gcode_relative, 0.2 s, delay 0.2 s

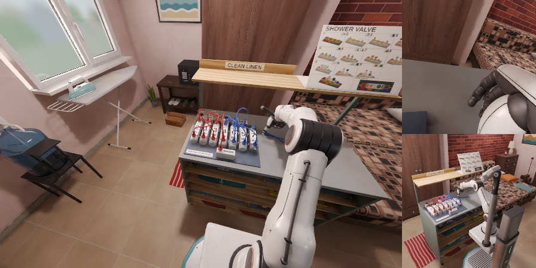R 869 -127 889, 15 16 -98, 86 -51 5, 44, tips 21 22 175, 21 111 175, 9 61 105, -14 57 94, -31 56 85. Base. Head 14 43. Camera 23 175 1541, 71 17 -69, 23 -97 0

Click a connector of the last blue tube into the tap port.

G91 G1 X-0.2 Y0.7 Z-2.6 A0.0 B0.0 C0.0 S43.8
